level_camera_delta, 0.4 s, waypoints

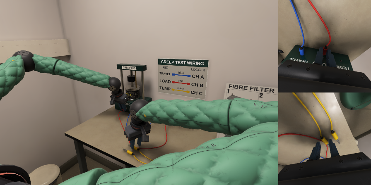R -36 477 627, -15 96 22, -84 0 -54, 28. L -128 459 996, 19 94 29, -84 0 54, 13. Base. Camera 1388, -1 33 95, 100 4 0

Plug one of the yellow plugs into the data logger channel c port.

R500512499500500500472 L513500519500500500487 B500500500
